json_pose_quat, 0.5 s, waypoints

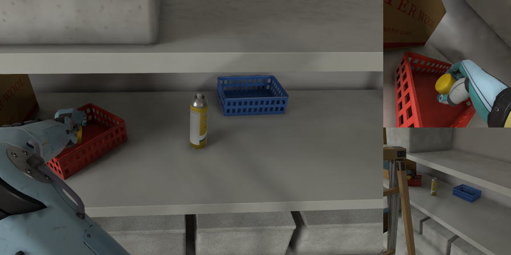R 625 -760 68, 7 -43 -90, 18 -88 44, 48, tips 16 10 124, 21 72 126, 4 73 125, -12 73 122, -28 68 109. Camera 293 -22 617, -5 -81 -59, -100 5 1
{"arm": {"position": [0.625, -0.760, 0.068], "rotation": [0.225, 0.969, 0.098, 0.013], "gripper": 0.048, "thumb": [0.016, 0.010, 0.124], "index": [0.021, 0.072, 0.126], "middle": [0.004, 0.073, 0.125], "ring": [-0.012, 0.073, 0.122], "little": [-0.028, 0.068, 0.109]}}

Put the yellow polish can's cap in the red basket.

{"arm": {"position": [0.625, -0.760, 0.038], "gripper": 0.033, "thumb": [0.016, 0.032, 0.121], "index": [0.021, 0.062, 0.122], "middle": [0.004, 0.067, 0.123], "ring": [-0.013, 0.069, 0.121], "little": [-0.028, 0.069, 0.109]}}
